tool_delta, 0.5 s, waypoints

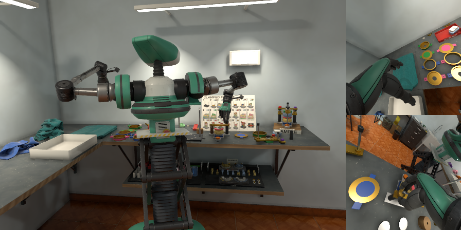R 378 413 1859, -1 100 0, -40 0 -92, 17, tips 15 32 123, 24 64 126, 6 63 124, -10 42 56, -22 42 51. L -464 188 1811, -1 100 -1, 16 0 -99, 96, tips 15 12 123, 21 -106 124, 4 -106 125, -13 -107 122, -28 -104 102. Base. Camera 523, -1 19 98, 100 3 0

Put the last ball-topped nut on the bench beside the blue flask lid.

R499500498500500499485t500511497i499491497m500496499r501499500l501499501 L500501500500501501500 B500501500
